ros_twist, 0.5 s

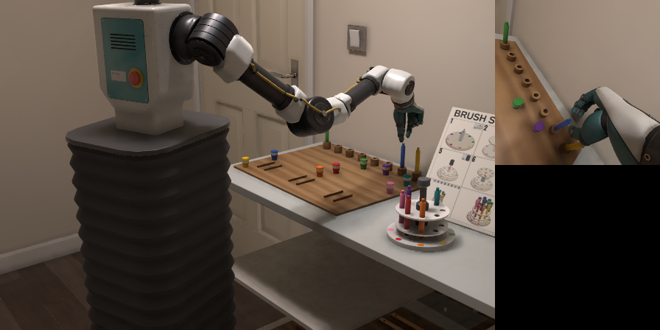R 631 -426 139, 10 1 -99, 99 9 10, 24, tips 14 27 124, 24 66 126, 6 66 125, -10 40 66, -21 39 59. Base. Camera -1174 -1105 691, 78 54 -32, 56 -82 -3

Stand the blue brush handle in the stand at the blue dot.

twist: {linear: {x: 0.004, y: 0.002, z: -0.009}, angular: {x: 0.01, y: 0.01, z: -0.02}}
gripper: {position: 0.024}
thumb: {thumb_x: 0.000, thumb_y: 0.000, thumb_z: 0.000}
index: {index_x: 0.000, index_y: 0.000, index_z: 0.000}
middle: {middle_x: 0.000, middle_y: 0.000, middle_z: 0.000}
ring: {ring_x: 0.000, ring_y: 0.000, ring_z: 0.000}
little: {little_x: 0.000, little_y: 0.000, little_z: 0.000}
cmd_vel: {linear: {x: 0.000, y: 0.000}, angular: {z: 0.000}}
